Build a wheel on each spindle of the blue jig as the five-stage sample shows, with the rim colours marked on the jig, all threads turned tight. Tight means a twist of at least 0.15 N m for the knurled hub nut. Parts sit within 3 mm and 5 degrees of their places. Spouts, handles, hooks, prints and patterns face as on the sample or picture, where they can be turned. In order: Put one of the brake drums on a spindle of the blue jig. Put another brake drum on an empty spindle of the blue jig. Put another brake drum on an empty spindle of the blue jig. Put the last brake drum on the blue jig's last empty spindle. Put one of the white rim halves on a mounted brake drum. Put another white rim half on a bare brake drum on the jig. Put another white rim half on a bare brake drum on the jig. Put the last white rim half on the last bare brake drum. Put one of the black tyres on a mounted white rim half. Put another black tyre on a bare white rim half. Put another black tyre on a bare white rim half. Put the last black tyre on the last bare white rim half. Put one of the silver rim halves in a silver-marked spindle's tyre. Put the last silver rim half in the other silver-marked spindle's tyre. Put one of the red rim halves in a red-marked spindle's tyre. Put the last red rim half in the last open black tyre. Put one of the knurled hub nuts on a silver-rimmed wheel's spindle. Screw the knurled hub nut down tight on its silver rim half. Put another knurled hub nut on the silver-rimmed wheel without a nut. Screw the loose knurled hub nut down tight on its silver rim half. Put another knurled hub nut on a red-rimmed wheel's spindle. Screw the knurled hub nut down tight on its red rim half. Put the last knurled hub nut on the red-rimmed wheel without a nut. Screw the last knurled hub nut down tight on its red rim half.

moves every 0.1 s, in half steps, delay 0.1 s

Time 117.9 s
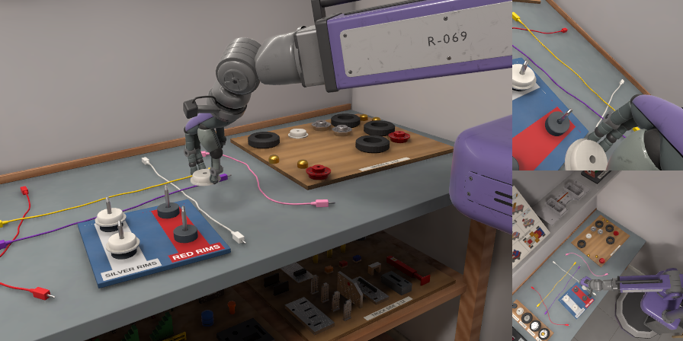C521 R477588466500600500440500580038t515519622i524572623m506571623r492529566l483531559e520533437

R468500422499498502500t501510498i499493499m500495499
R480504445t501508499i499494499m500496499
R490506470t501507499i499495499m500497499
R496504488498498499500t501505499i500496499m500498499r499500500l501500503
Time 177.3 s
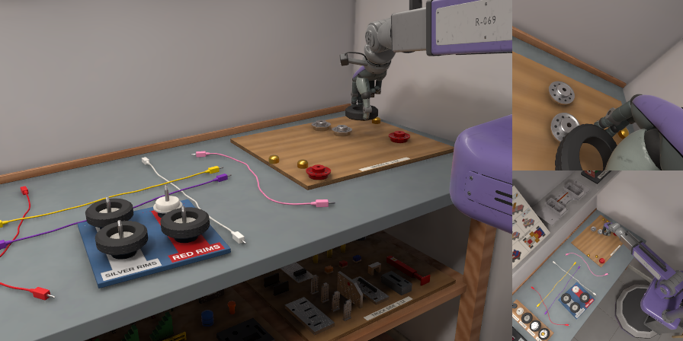C521 R565591570500600500492500600076t515502622i524593622m506592623r492529564l483531557e578537519

R419494425500480500500
R419494422500480500500
R421494423499480502500
R421496423499482502500
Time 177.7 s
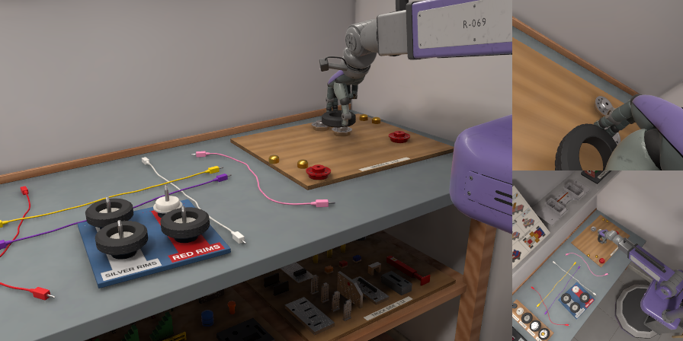C521 R548590555501600501478499598075t515502622i524593622m506592623r492529564l483531557e567536505

R421496423499482502500
R419494425497482501500
R419494425497480501500
R418494424499480502500
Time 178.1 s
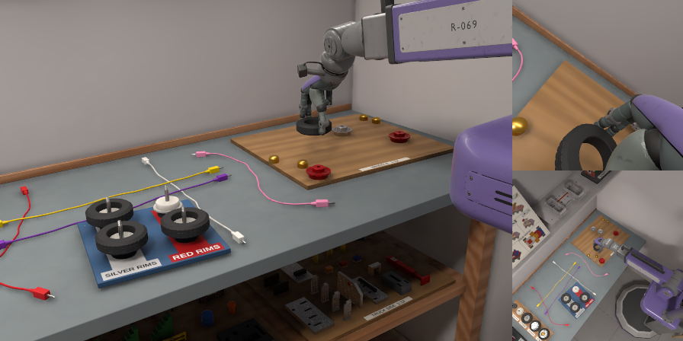C521 R533590541500600501467499594075t515502622i524593622m506592623r492529564l483531556e557535493

R421496423499480502500
R421494423499482502500
R421494426499482502500
R419494425499482502500
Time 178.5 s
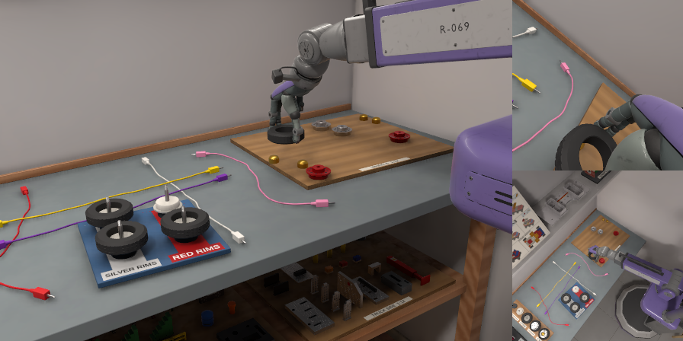C521 R514589523501600500453500588075t515502622i524593622m506592623r492529564l483531556e546534481

R419496425499480502500
R421494423499480502500
R421494423499480502500
R421494426499482502500
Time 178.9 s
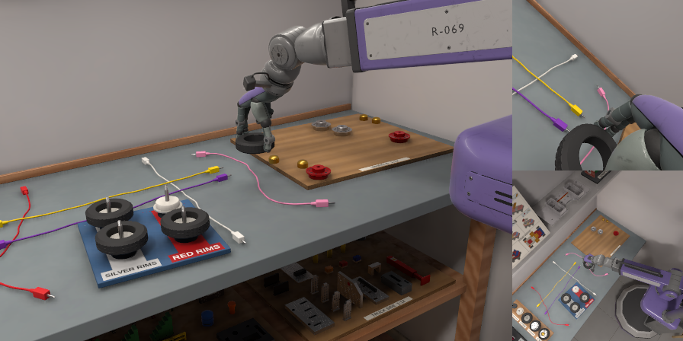C521 R497588507500600500441500581075t515502622i524593622m506592623r492529564l483531556e535534470

R421496426499482502500
R419494425499482502500
R421494423497480501500
R421496423497480501500
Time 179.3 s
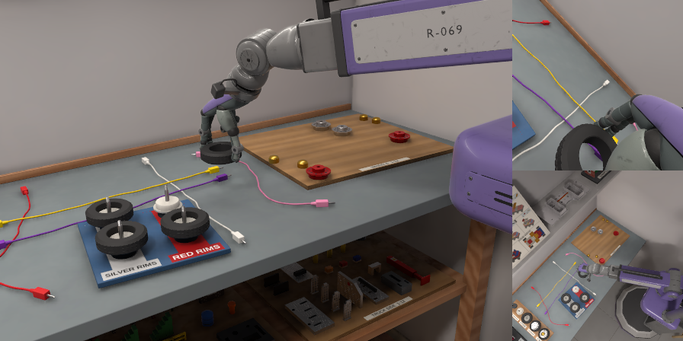C521 R480587491500600501431500573075t515502622i524593622m506592623r492529564l483531556e523533460

R423498427499482502500
R429498433499484502500
R442500446499486502500
R460506462499490502500
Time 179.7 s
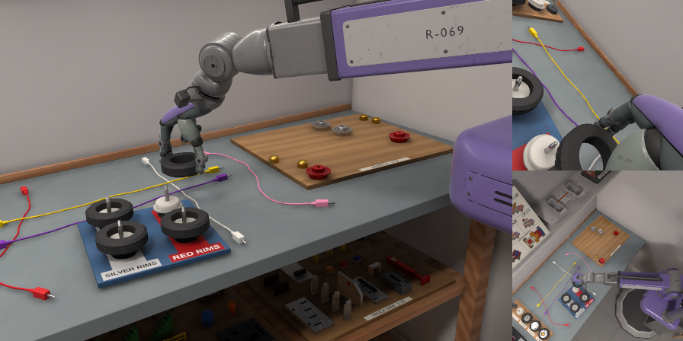C521 R464587476500600500422500563075t515502622i524593622m506592623r492529564l483531556e510533450

R479506480499494502500
R494502491
hold
R502498501
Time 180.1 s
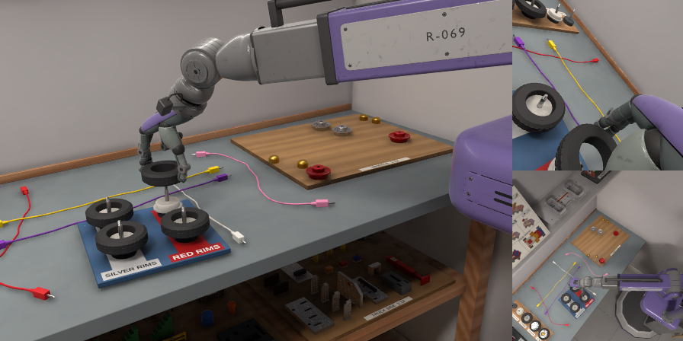C521 R458588471500600500419500559075t515502622i524593622m506592623r492529564l483531556e505534447

R502498501
hold
hold
R503498502
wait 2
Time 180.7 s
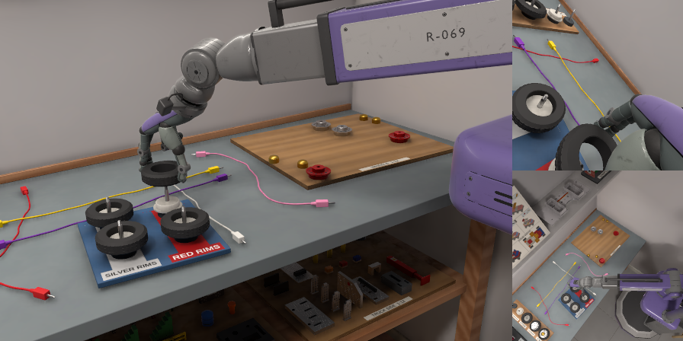C521 R458589471500600500419500559075t515502622i524593622m506592623r492529564l483531556e505534447

R504496500i498495501m501494500
hold
R502500501
R502510501
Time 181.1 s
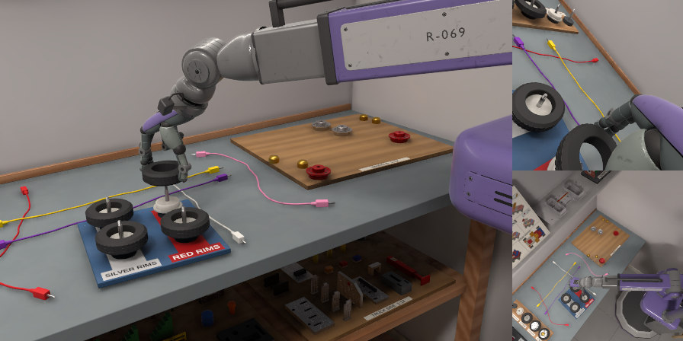C521 R458588471500600500419500559076t515502622i523593622m506592623r492529564l483531556e506534448

R502522501t501512500m501495500
R503534499t501511500
R503542499
R503540499t500511500i500495501
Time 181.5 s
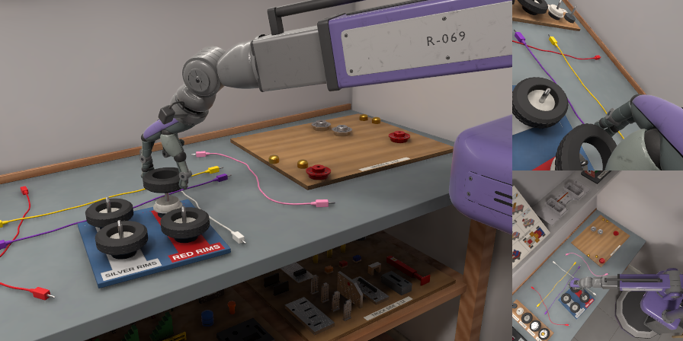C521 R458592471500600500419500559076t515502622i523593622m506592623r492529564l483531556e505538448

R502532501t500508501i500497501m500497500
R502524501t500503500i500499500m500499500r500500499
R502518501t500500499i499500500m500501500r500500499
R503510499t500499500i499501500r499500500
